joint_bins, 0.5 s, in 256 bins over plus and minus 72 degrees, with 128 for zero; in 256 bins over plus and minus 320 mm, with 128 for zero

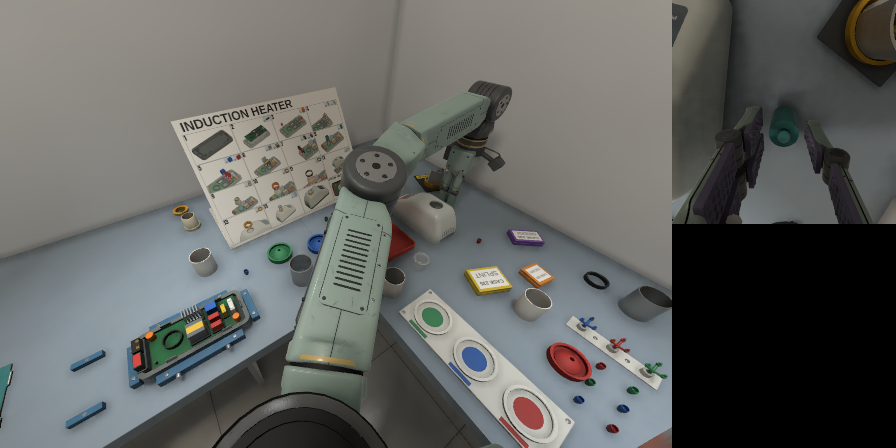R joints 26 105 96 46 75 97 81, 666 -512 46, 0 0 -100, 46 -89 0, 38. Torso joints 583. Base. Camera 234 -27 467, 69 -24 -68, -32 -95 0

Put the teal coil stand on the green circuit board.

128 128 128 128 128 128 128 46 128 128 128 128
